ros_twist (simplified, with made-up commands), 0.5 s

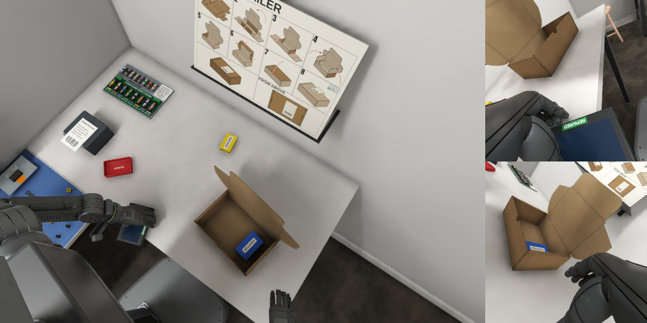R 342 -260 132, 14 11 -98, 74 65 18, 78, tips 12 -6 105, 18 85 106, 3 85 105, -11 85 102, -24 84 88. L 209 226 21, -8 -5 -100, -78 63 3, 81, tips -3 15 99, 17 -79 107, 3 -79 105, -11 -83 102, -24 -83 89. Base. Camera 321 -158 1112, 26 27 -93, 72 -70 0

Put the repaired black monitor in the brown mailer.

right_twist: {linear: {x: 0.000, y: 0.000, z: 0.000}, angular: {x: 0.00, y: 0.00, z: 0.00}}
right_gripper: {position: 0.078}
right_thumb: {thumb_x: 0.000, thumb_y: 0.000, thumb_z: 0.000}
right_index: {index_x: 0.000, index_y: 0.000, index_z: 0.000}
right_middle: {middle_x: 0.000, middle_y: 0.000, middle_z: 0.000}
right_ring: {ring_x: 0.000, ring_y: 0.000, ring_z: 0.000}
right_little: {little_x: 0.000, little_y: 0.000, little_z: 0.000}
left_twist: {linear: {x: 0.009, y: 0.013, z: 0.008}, angular: {x: 0.00, y: 0.00, z: 0.00}}
left_gripper: {position: 0.070}
left_thumb: {thumb_x: -0.002, thumb_y: 0.017, thumb_z: -0.004}
left_index: {index_x: 0.000, index_y: -0.013, index_z: -0.004}
left_middle: {middle_x: 0.000, middle_y: -0.015, middle_z: -0.001}
left_ring: {ring_x: 0.000, ring_y: -0.010, ring_z: -0.001}
left_little: {little_x: 0.001, little_y: -0.007, little_z: -0.002}
cmd_vel: {linear: {x: 0.000, y: 0.000}, angular: {z: 0.000}}
